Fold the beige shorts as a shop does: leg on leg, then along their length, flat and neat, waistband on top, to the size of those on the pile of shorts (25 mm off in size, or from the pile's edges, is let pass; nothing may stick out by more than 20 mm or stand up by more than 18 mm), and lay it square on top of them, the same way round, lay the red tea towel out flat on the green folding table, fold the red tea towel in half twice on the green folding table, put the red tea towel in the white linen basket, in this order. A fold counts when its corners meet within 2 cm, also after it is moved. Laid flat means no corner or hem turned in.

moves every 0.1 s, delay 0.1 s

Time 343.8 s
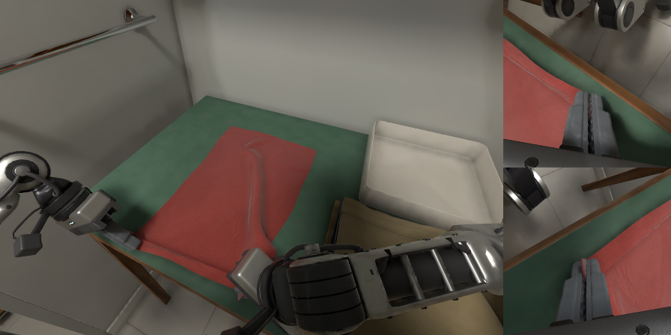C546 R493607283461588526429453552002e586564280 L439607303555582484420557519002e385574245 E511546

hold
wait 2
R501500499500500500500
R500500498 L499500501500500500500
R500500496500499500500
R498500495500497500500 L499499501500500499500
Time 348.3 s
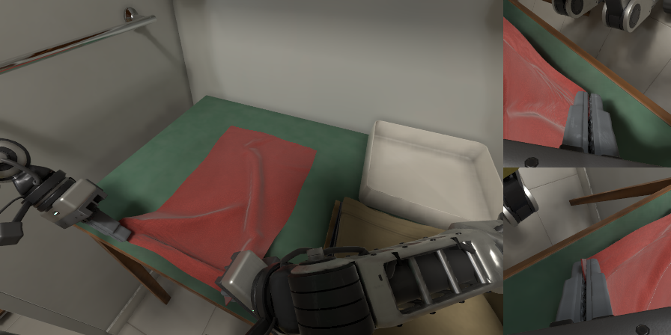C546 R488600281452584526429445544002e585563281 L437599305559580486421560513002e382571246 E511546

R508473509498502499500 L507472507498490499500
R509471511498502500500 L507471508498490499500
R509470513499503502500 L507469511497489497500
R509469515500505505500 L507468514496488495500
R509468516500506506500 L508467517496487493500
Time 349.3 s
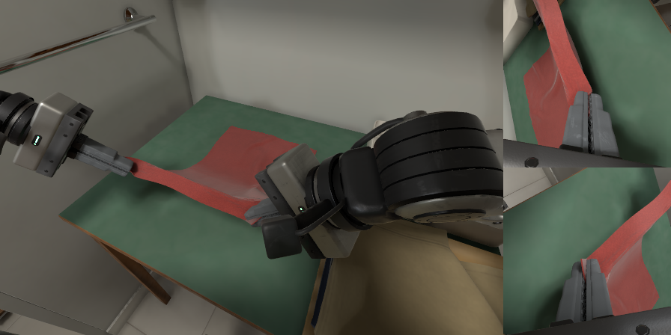C546 R498566297444577532445437555002e598546280 L447565320573568504436571471002e378561259 E511546

R511471522500508509500 L510470523496489492500
R511473522500508510500 L510471522496490492500
R511474521500508510500 L509473522496491492500
R511476520500508509500 L509475522497492492500e500487514
R509478519500508508500 L508477521497492493500e501489513
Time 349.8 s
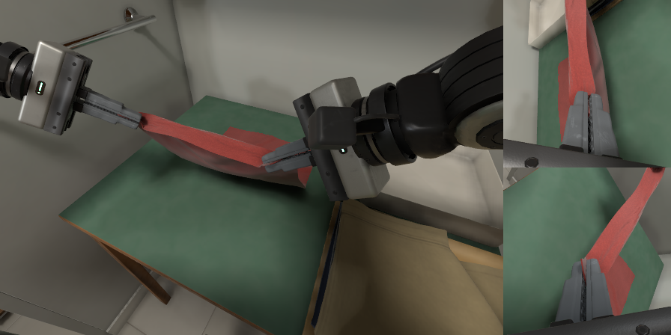C546 R504551308437566540465429561002e604542275 L453550331581557513454576455002e376551267 E511546

R509481519500507507500 L507480519497493493500e501490511
R508483517500506507500 L506482517498494494500e502493511
R507485515500506506500 L506484516498494495500
R507488512500505505500 L505487514498495496500
R506491510500504504500 L504491511499496497500
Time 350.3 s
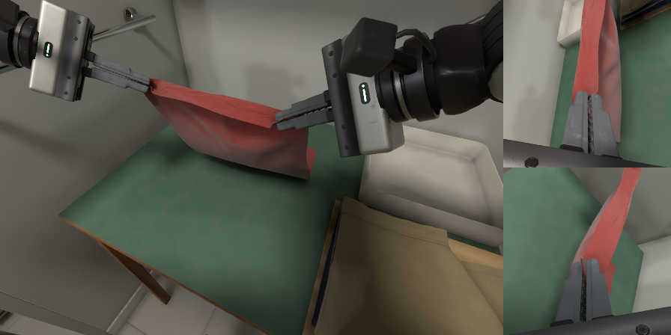C546 R508541317434558547481426564002e607541273 L457539340585549519468578446002e377546274 E511546

R503496506 L502495507
hold
R501500501
hold
hold
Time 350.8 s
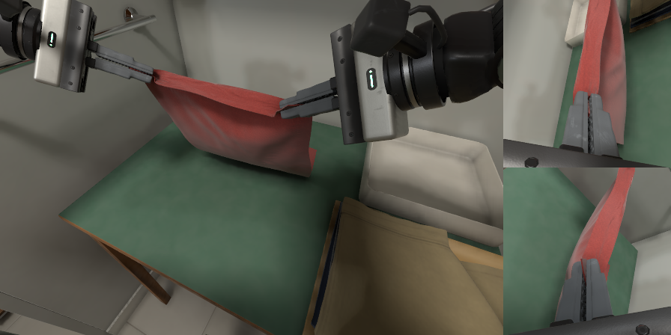C546 R509539319433556549485425565002e607541272 L458537342586547521471578445002e378547277 E511546

hold
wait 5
R500502500 L498502501
R499505498500499499500 L497504499500501501500
R498508495500498497500 L496507497501502502500
R498511493500498496500 L496510495502502503500
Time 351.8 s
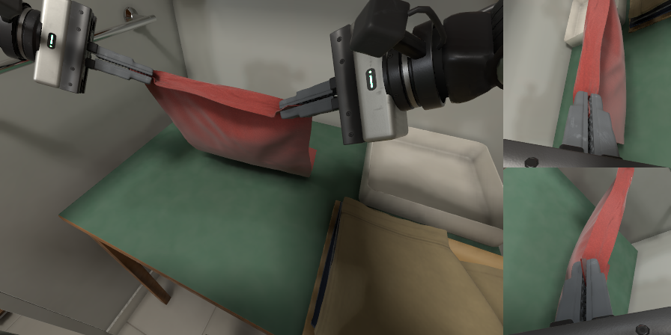C546 R509539319433556548484425564002e607541272 L458538341586547520470578445002e378547276 E511546

R497512492500497495500 L495512493502503504500
R496514491499496494500 L494513491502504505500
R495515491499496494500 L494515491503505505500
R494516489500495493500 L494517490503505506500
R494518488500494493500 L493518489503505506500
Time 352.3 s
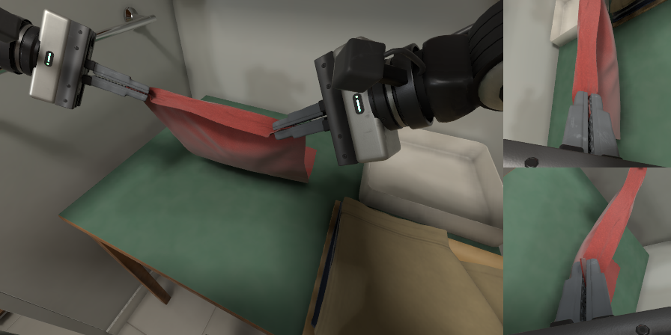C546 R507545315435562544474427564002e606542273 L456544337584552517462578450002e376546272 E511546

R494519487500494493500 L493519487503506506500
R494520486500494492500 L493520486504507507500
R493521486500494491500 L493521486504507507500
R492521486500493491500 L492522486503507507500
R493522485500493492500 L492523485503508507500
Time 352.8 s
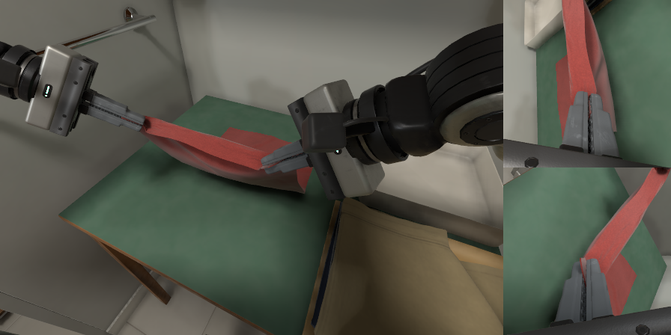C546 R503556308440571537457432559002e603543276 L452554330579561511448575460002e375548267 E511546

R493522484500494493500 L493523485504509507500
R493523484500495493500 L493524484504510506500
R492523484500495494500 L492524484504511506500
R493524484501495495500 L492525484504511505500
R493524484501495495500 L492525485503511505500
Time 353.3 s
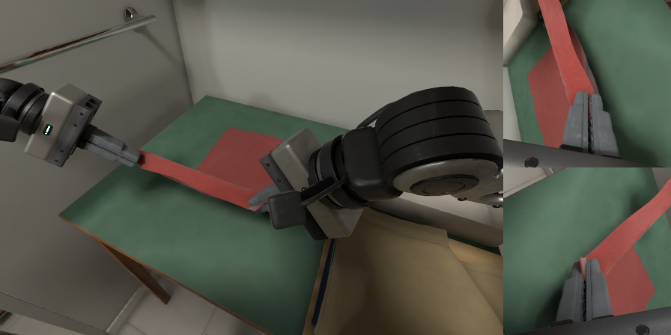C546 R499568299446578531442439554002e598545280 L448567322572569503433571476002e376555262 E511546

R493524484500495495500 L492525485503511506500
R493524485500495495500 L492525485504511506500
R494524485500495495500 L493525485504511505500
R494524485501496495500 L493524486503511505500
R494523487501497497500 L493524488503510504500
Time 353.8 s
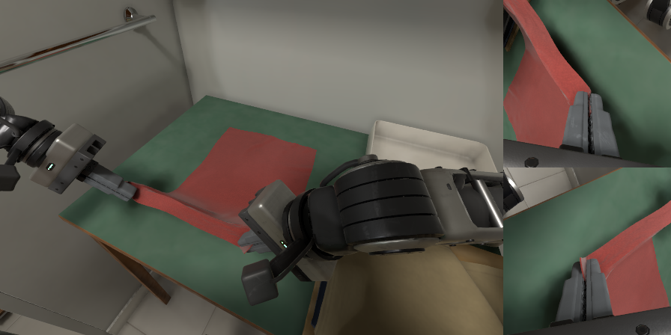C546 R495581291450583526432444547002e593551282 L444581313565576493424565495002e377561256 E511546

R494522487500498498500 L493524488502509502500
R495522488 L494523488502508500500
R496521489500499499500 L494521490502508500500
R496520490500498499500 L495520491502508501500
R496518490 L495519491502507501500
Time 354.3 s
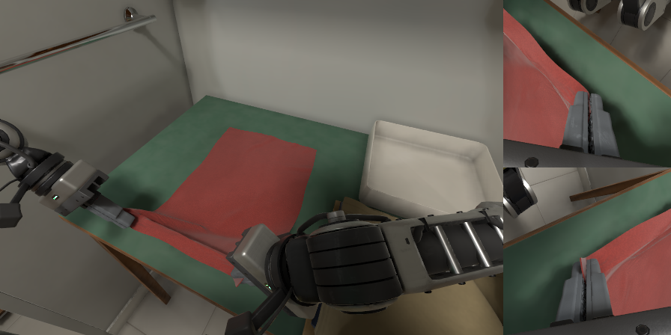C546 R492594284453584525428447544002e589558281 L441593307561578486423562511002e378565250 E511546

R497517491 L495518492501505500500
R497516492501500500500 L496516492500504499500
R497515493 L497514493500504500500
R498513494 L497513494500503500500
R499510495500500501500 L497511496500502499500
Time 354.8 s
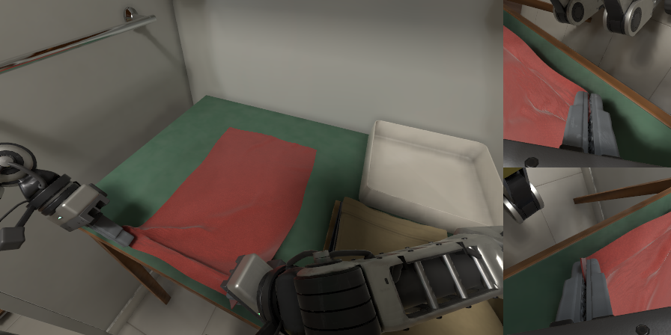C546 R490603279453584525427446543002e587565279 L438603302559578481424562520002e379567246 E511546

R499508495 L497509497500502499500
R499505497 L498505498
hold
hold
hold
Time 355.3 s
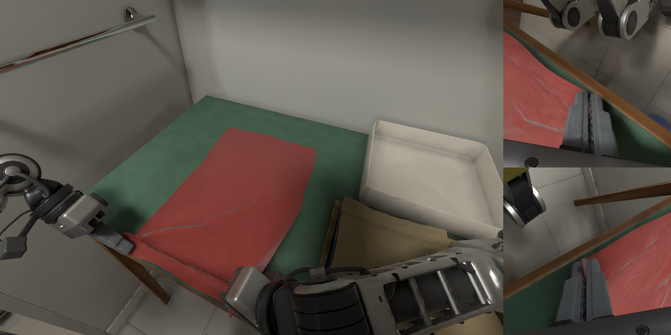C546 R489607278452584526428446543002e586568277 L437607301559578480425563522002e380568244 E511546

hold
R502500499500500498500 L501500500
R503500499499500496500 L502500499500500501500
R503500498497500495500 L503501499500501501500
R504500497496500494500 L503501499
R504500497497500494500 L503501499501501501500
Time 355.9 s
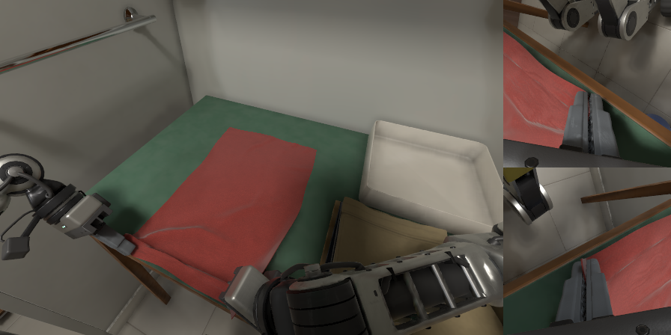C546 R490607277457587523425451544002e585567279 L438607300559578479425562523002e380567245 E511546

R503500498498500495510 L503500498501501501510
R500500500 L503499498
R497498502500500500514 L504497499500500500522
R496497502500500500500 L504496499
R497497502500500500504 L503496500500500500504
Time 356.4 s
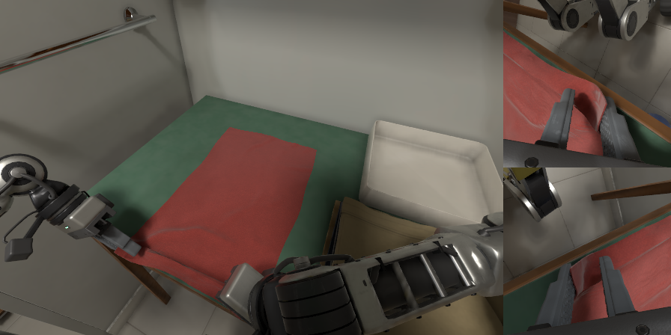C546 R491606277461590521423456545026e582565281 L440606300558579479425561524026e380567245 E511546

R500496501 L498497501
R503495499 L494498503
R506494497 L491498505
R508494497 L489498506
R508492496 L488496506
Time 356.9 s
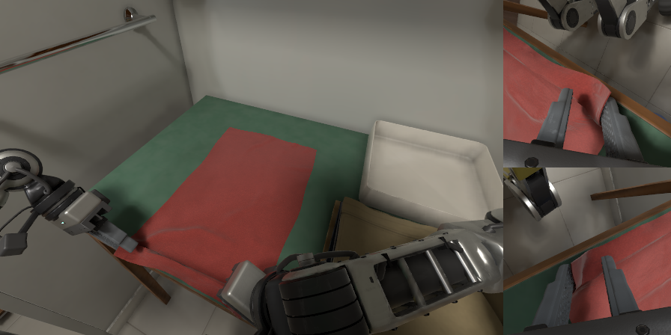C546 R492603276461590521423456545030e582564282 L438605301558579479425561524030e379567246 E511546

R507489496 L488492506
R506486498 L490487506
R506485500 L492483506
R505484500 L494480505
R504485500 L496479504
